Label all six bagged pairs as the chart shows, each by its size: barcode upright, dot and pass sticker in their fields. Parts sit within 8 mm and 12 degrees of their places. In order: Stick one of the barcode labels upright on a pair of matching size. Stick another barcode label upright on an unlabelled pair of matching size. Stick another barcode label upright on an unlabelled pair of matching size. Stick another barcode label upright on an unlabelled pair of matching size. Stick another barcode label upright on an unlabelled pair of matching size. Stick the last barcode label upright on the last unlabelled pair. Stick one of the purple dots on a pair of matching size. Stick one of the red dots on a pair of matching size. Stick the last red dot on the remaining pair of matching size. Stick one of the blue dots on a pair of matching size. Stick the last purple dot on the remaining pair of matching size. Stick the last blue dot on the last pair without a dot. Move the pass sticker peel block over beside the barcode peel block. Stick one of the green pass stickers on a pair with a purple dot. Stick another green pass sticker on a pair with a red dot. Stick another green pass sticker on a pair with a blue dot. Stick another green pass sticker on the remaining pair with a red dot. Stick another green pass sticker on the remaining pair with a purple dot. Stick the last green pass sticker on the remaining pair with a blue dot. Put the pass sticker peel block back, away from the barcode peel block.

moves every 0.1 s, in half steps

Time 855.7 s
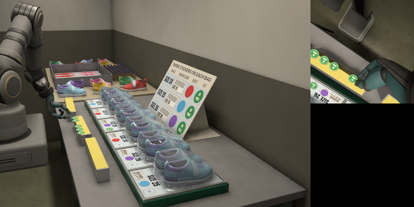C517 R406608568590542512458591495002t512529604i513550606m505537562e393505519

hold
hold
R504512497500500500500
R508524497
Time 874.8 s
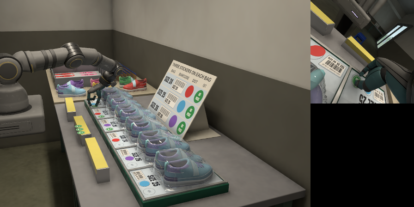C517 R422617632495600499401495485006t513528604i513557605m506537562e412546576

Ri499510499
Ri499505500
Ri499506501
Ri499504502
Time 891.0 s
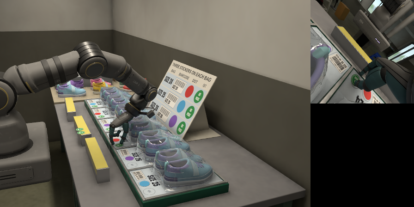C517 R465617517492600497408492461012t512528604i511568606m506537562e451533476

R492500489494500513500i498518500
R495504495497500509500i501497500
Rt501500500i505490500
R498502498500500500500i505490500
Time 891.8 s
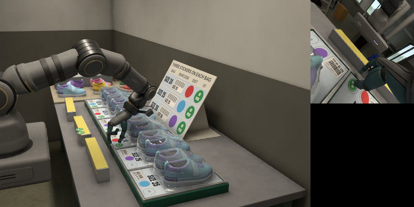C517 R464614515492600497408492461010t514528605i516563606m506537562e451532475

hold
Ri501500499
Rt499500500
R498496498500500498500i496499500
R488484504504500487500i496493500
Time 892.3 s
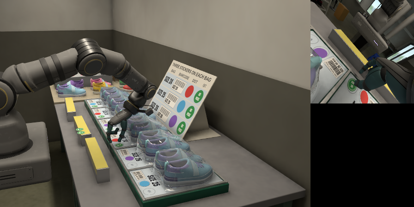C517 R464614516492600497408492461009t513528605i516563605m506537562e450531475

R471468511510500474500i497490500
R449460521518500459500i499489500
R424460529520502450500t500508497i500494498m500500499
R401466538523502444500t499500500i500499500m499500500
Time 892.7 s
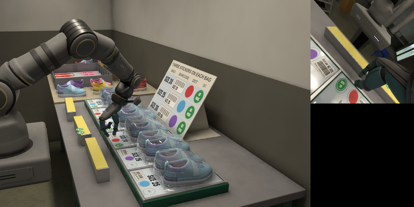C517 R457608519514599505409515462002t513530604i513552605m506537562e443515472

R384474547527502439500t500502499i500497499
R375482551526500435500t501509497i502488497m500500498
R373490553528500435500t500497501i500500501m500500501
R379498552528500435500t501500500i500501500m500500501
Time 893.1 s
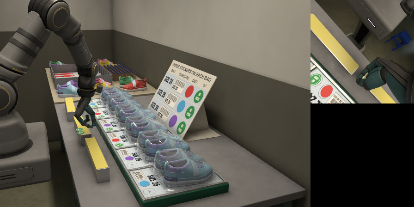C517 R437604529552584519423555467000t513534603i514546604m505537561e423498474

R387506551528502437500t499494502i499505502
R402514546525502443500t500496501
R419518539523502452500
R444524529520500460500
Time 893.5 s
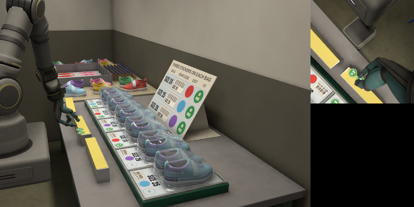C517 R420605538577556529448583478002t513529605i513551606m505537563e406496484

R467526520515500469500
R484520511511500480500
hold
R500502500
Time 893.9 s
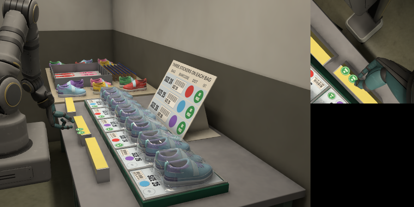C517 R416608541585542533461591485003t513528605i513551606m505537563e400500491

hold
hold
R504510499
R508522501
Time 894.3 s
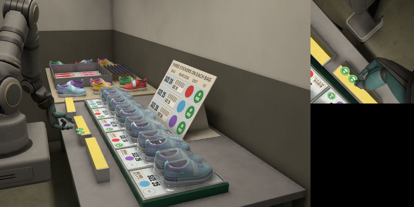C517 R416609541585542533461591485003t513528605i513551606m505537563e400500491

R512530502
R517530503
R517522505
R519512505
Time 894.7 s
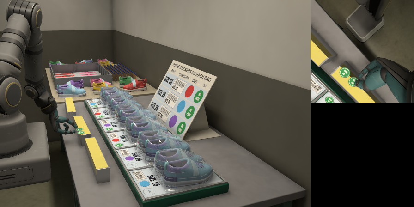C517 R419614542585542533461591485003t513528605i513551606m505537563e400503495

R519504503
R517498503
R511492502
R504486501
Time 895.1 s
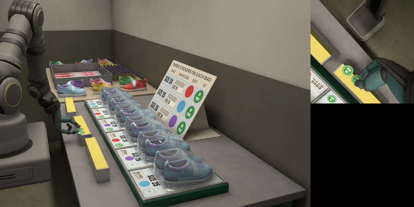C517 R421614542585542533461591485003t513528605i513551606m505537563e401503495

R502480500
R504474497498500502500
R517466491496500511500
R534458484491500520500
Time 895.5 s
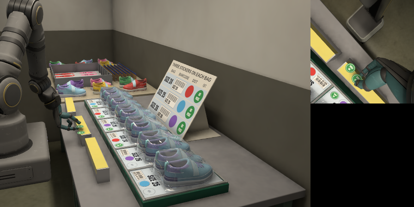C517 R422609542583545532458589483003t513528605i513551606m505537563e402501492

R560458472489500530500
R585464460486498537500
R611476447484498541500
R628484441483498543500
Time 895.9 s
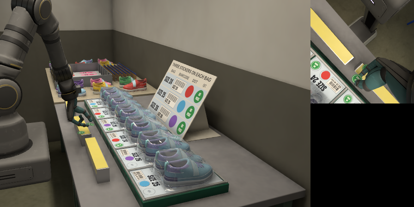C517 R437604534571565528440576475003t513528605i513551606m505537563e412496480

R634492440481498548500
R628500441481498548500
R611506447485498543500
R592510457486498537500
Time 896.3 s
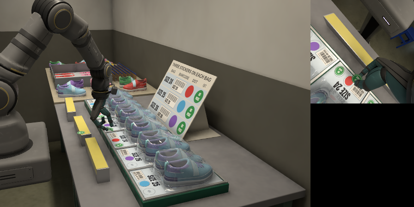C517 R458605524550585520422553468003t513528605i513551606m505537563e429501471

R570514466489498530500
R549518476490498524500
R528514485
hold
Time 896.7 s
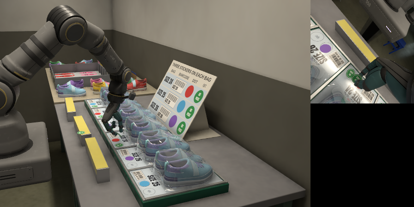C517 R465608520537591516416541464003t513528605i513551606m505537563e438508470

hold
hold
hold
B500498500
B500491500
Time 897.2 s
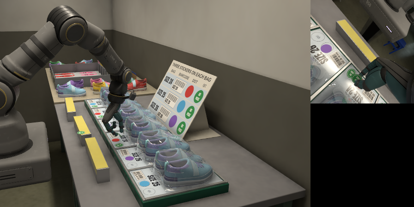C517 R465608520538591516416541464003t513528605i513551606m505537563e439508469

B500478500
B500463501
B500451501
B500444501
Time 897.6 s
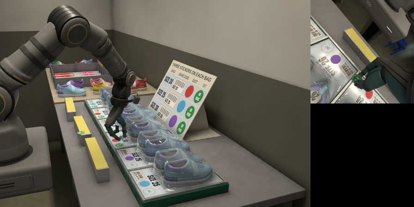C517 R470608507538591516416541464003t513528605i513551606m505537563e444508456

B500442501
B500444501
B500451500
B500462500
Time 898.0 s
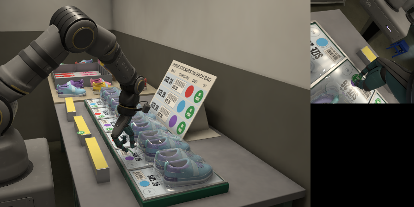C517 R479608484538591516416541464003t513528605i513551606m505537563e452508434

B500476500
B500490500
hold
hold
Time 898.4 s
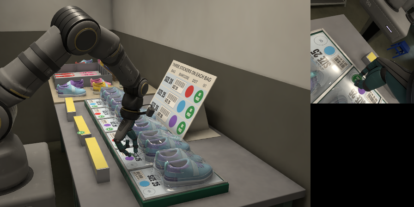C517 R481608479538591516416541464003t513528605i513551606m505537563e454508428

hold
hold
hold
hold
hold
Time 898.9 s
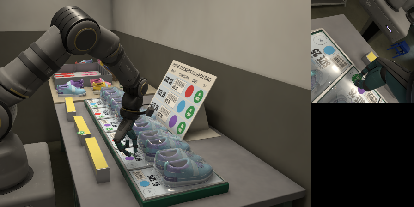C517 R481608479538591516416541464003t513528605i513551606m505537563e454508428

hold
hold
hold
hold
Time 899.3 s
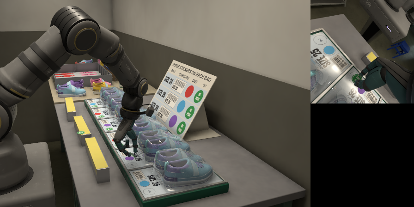C517 R481608479538591516416541464003t513528605i513551606m505537563e454508428

hold
hold
hold
hold
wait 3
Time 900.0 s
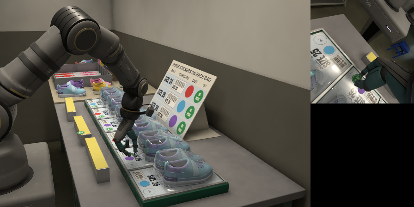C517 R481608479538591516416541464003t513528605i513551606m505537563e454508428

hold
R500514498
R500528498500500502500
R502534498494502515500
R502530500488502528500
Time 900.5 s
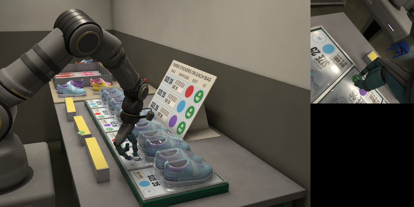C517 R481612479535592515415538464003t513528605i513551606m505537563e456511429

R504522499486500537500
R504516499484500539500
R504512501484500537500
R504510501485500535500
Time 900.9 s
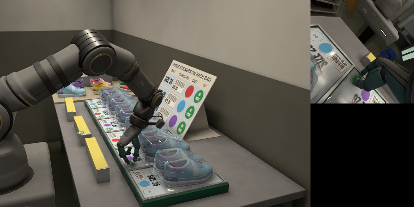C517 R481615479513599505409514462003t513528605i513551606m505537563e463523433

R502506500490500526500
R502504498493500517500
R500504498494500513500
R500506498494500513500t499500500
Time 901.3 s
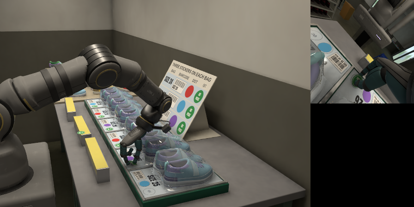C517 R480616479500600500408500461003t513528605i513551606m505537563e465531436

hold
hold
hold
Rt500501500i500498499
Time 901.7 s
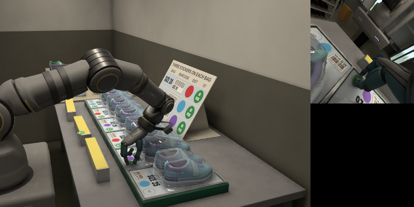C517 R480616479496600498408496461004t512528605i513552606m505537563e466533437

hold
Rt499500500i499507500
Ri499512501
Ri499512501
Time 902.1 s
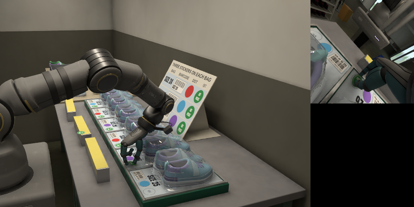C517 R480617479496600498408496461006t512528605i512557606m505537563e466533437

Rt501500500i498513500
Ri498514500
Ri498516500
Ri497517500
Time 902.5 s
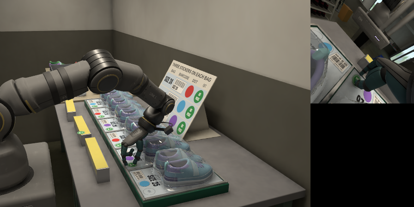C517 R481617479496600498408496461006t513529604i512559606m505537563e466533437

Rt502499500i498516500
Ri498515500
Ri498513501
R493502497500500502500t500499501i498512501
Ri498511501
Rt499500500i498513500
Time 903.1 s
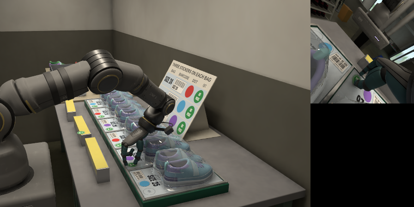C517 R481617479496600498408495461007t514528605i512559606m505537563e466533437

Rt498500500i498515500
Rt497500500i498517500
R493498497495500509500t497500500i498518500
R489496496493500517500t496500500
R489500496t498500500
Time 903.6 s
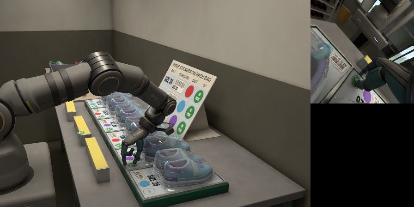C517 R480616478491600496408490462012t511528605i511569607m505537563e466536438

R493504497497500509500t501500500i500501500
R496506499t503500500i501490500
R498504498500500500500t505500500i502488500
R498492498501500496500t506500500i502491499
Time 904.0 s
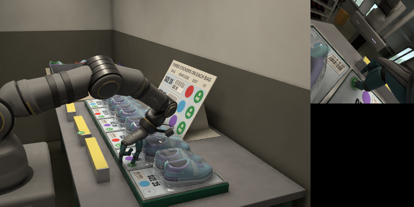C517 R479616478488599495409487462012t511527605i512566607m505536563e466537438

R497480496505500491500t506500500
R497478496505500491500
Rt498500500i502500500
Rt496500500i503501500
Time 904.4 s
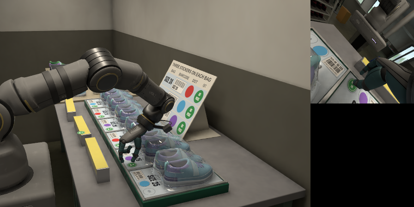C517 R479614478492600497408492461009t516527605i513562606m505536563e465532436

Ri503501500
Ri503501500
R500498502500500498500t499501500i497498500
R489486510504502489500i496492500
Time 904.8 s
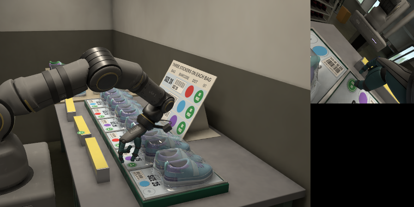C517 R479614478492600497408492461009t513528605i516562606m505537563e465532436

R475472520507504481500i497489500
R451464534511506470500t500504499i499496499
R433466549514508463500t501513495i501488495m500500498
R414470567516510459500t500499500i500496500m501500500
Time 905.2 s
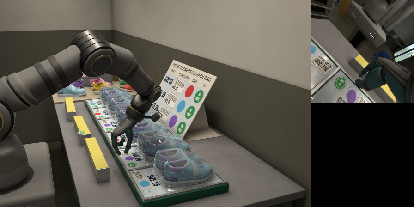C517 R472609484509600503407509464000t513533603i513552604m505537562e461520435

R402474581517512455500m500500501
R395480588517512453500m500500501
R391484591518512450500
R391488591516510451500
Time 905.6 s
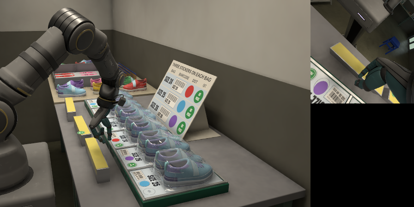C517 R455605499538592510412539473002t513529604i513550606m505536563e448509440

R391492591516510451500
R391496593514512449500
R393500592514512449500
R397504590514512449500
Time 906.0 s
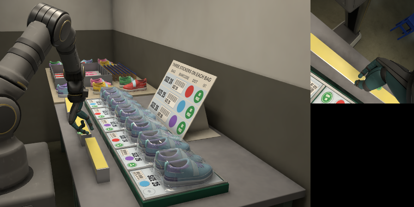C517 R437604516565575514427566483002t513528604i513550606m505537563e431507453

R406510584512510449500
R419514574511510454500
R435518561507510458500
R456522544507508466500
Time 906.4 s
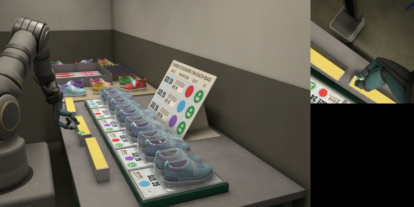C517 R422605530584553513448585492002t513528604i513550606m505537563e413517465

R474526529504506473500
R490518516503502483500
hold
R502502500
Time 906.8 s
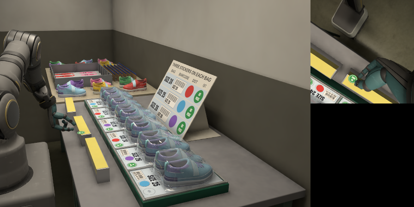C517 R419608534590542512459591494002t513528604i513550606m505537563e407524469

hold
hold
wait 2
R504498499
hold
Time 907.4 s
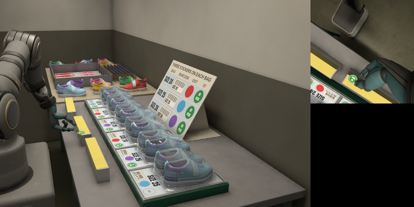C517 R419609534590542512459591495002t513528604i513550606m505537563e407524469

hold
hold
R506512497
R508522499500502502500
R512530500
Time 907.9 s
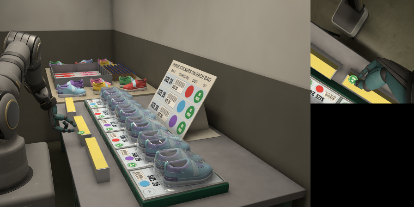C517 R419610534590542512459591495002t513528604i513550606m505537563e407525470

R516530501
R518520501500500500500
R518510499
R518504499
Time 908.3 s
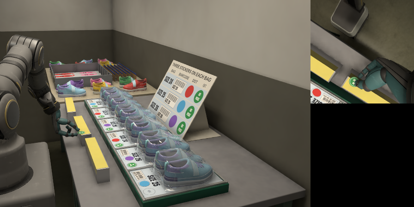C517 R422614535590542511458591495002t513528604i513550606m505537563e408527471

R516500499
R512494500
R506486501
R504480499
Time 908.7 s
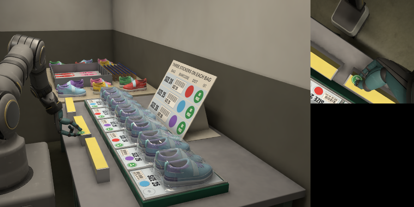C517 R424614535590542511458591495002t513528604i513550606m505537563e409527470

R503476495
R514470484499500504500
R525466468498500511500
R544468444498500514500
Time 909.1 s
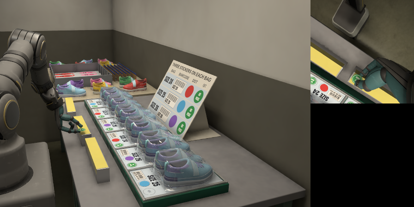C517 R426609533589544511456590494002t513528604i513550606m505537563e411522468

R560470423497500519500
R575476403497500521500
R587480389496500523500
R594486379496500525500
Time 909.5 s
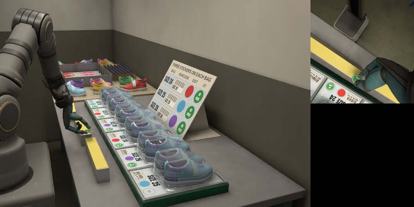C517 R438605517583555511446584493002t513528604i513550606m505537563e420507457

R596488377496500525500
R597492375496500525500
R597494375496500525500
R597498377496500525500
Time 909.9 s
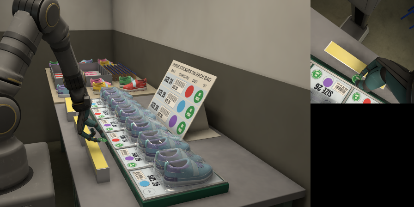C517 R454604495574567510434574491002t513528604i513550606m505537563e430498441

R597498377496500523500
R596500377496500523500
R596502377496500523500
R596506377496500525500
